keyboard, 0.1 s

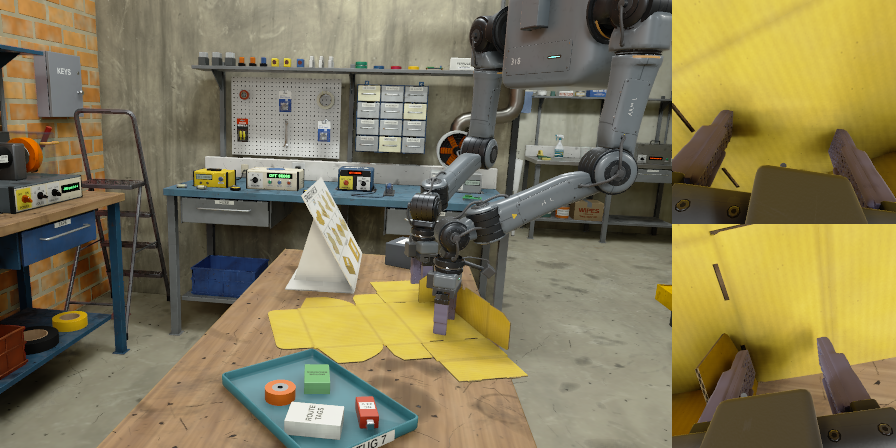R 242 444 1397, 0 100 0, -22 0 98, 61. L 266 468 1187, -1 100 0, 38 0 92, 93. Base. Camera 482, 1 20 98, 100 -3 0

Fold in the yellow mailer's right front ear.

R> d9 f3 s13
